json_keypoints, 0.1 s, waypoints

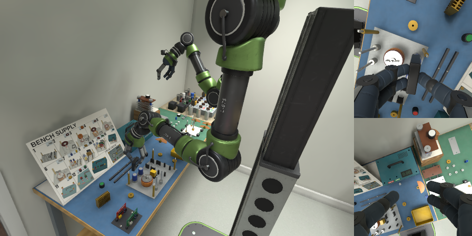R 534 -266 1243, 37 -4 -93, -26 -96 -6, 42, tips 0 -30 145, 12 29 147, -12 29 146. L 440 124 946, -3 1 -100, 97 25 -3, 10, tips 0 14 144, 12 -12 146, -12 -14 146. Base. Camera -1 706 1556, 35 -82 -46, -89 -44 9
{"right": {"points": [489.7, -261.6, 1354.1, 542.1, -236.5, 1244.6, 526.3, -296.0, 1240.8], "thumb": [0.0, -29.9, 145.3], "index": [11.5, 29.0, 146.9], "middle": [-11.5, 28.9, 146.3]}, "left": {"points": [443.9, 123.1, 1066.1, 454.3, 127.7, 945.8, 425.6, 120.4, 946.7], "thumb": [0.0, 13.8, 144.4], "index": [11.5, -12.3, 146.5], "middle": [-11.5, -13.5, 146.1]}, "base": [0.0, 0.0, 0.000]}

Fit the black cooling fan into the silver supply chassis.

{"right": {"points": [489.4, -261.7, 1353.5, 541.7, -237.0, 1244.1, 526.1, -295.7, 1240.3], "thumb": [0.0, -30.1, 145.3], "index": [11.5, 28.7, 146.9], "middle": [-11.5, 28.6, 146.2]}, "left": {"points": [448.7, 35.5, 1041.9, 453.8, 36.9, 921.6, 434.2, 33.3, 922.4], "thumb": [0.0, -0.8, 138.2], "index": [11.5, 0.3, 140.8], "middle": [-11.5, -3.0, 141.7]}, "base": [0.3, -0.5, 0.000]}
